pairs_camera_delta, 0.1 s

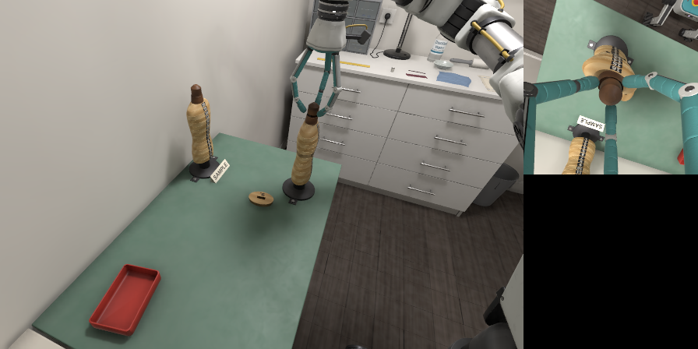R 131 -168 700, -5 76 65, -47 56 -69, 34, tips 0 -23 199, 20 11 199, -20 12 200. Base. Camera 604, 5 -76 -65

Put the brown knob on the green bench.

position x=-1 y=-2 z=-1 rotation rx=-1.2 ry=+18.4 rz=+15.7 grip=+1 thumb thumb_x=+0 thumb_y=+0 thumb_z=+0 index index_x=+0 index_y=+0 index_z=+0 middle middle_x=+0 middle_y=+0 middle_z=+0 | base forward=+0 left=+0 turn_left=+0.0
